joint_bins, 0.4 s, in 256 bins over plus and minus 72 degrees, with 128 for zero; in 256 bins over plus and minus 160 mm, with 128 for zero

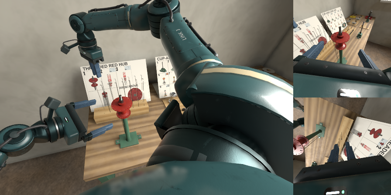R joints 112 44 -121 69 111 -82 -64, 559 -354 338, 0 1 -100, 99 -14 0, 22. L joints 79 12 -98 93 -44 20 -75, 373 -209 314, -17 -92 -34, -94 25 -21, 110. Torso joints 486. Base. Head -55 43. Camera 77 -68 659, 42 -60 -68, -82 -57 0

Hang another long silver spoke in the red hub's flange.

114 116 129 104 131 131 166 52 128 128 128 128 128 128 128 255 128 128 128 128 128 128
